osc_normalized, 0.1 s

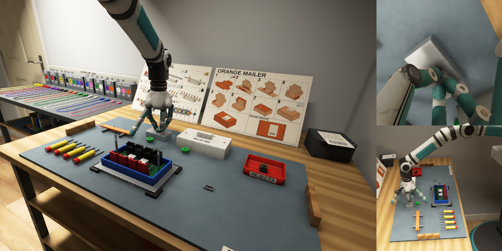R 773 4 52, 0 0 -100, -21 -98 0, 4, tips 0 -10 146, 108 -35 134, 6 8 147, -6 8 147, -108 -35 133. Base. Camera 166 -254 338, 90 21 -38, 25 -97 5

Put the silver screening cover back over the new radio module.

[0.000, 0.000, 0.019, 0.000, 0.000, 0.000, 0.84, 0.000, 0.000, 0.000, -0.010, 0.001, 0.004, 0.000, 0.000, 0.000, 0.000, 0.000, 0.000, 0.008, 0.003, 0.006, 0.000, 0.000, 0.000]
